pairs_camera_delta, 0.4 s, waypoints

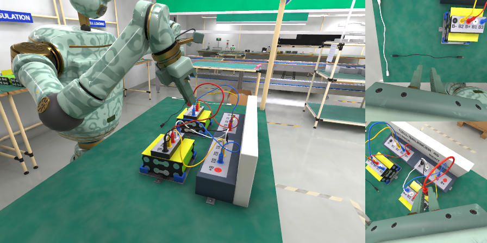R 19 -65 533, 40 69 60, 52 36 -77, 11. L -29 -289 1082, 11 94 34, -51 34 -79, 20. Base. Camera 431, 1 -91 -41

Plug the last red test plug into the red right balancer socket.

R: position x=+52 y=+21 z=-36 rotation rx=+7.4 ry=-7.1 rz=-14.4 grip=-11 | L: position x=+0 y=+0 z=+0 | base forward=+0 left=+0 turn_left=+0.0
